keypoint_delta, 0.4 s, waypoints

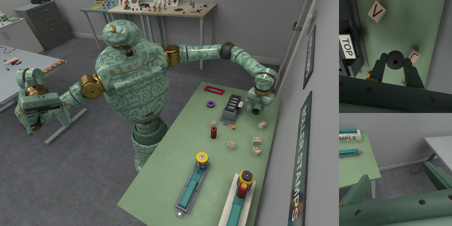R -467 420 409, 45 49 -75, -64 -40 -65, 110. L 377 718 686, 1 100 -1, 73 -1 -68, 35. Base. Camera 805, -9 70 71, 99 12 0

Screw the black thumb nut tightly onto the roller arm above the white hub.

R500500500 L390483405504500516493499483 B500500500
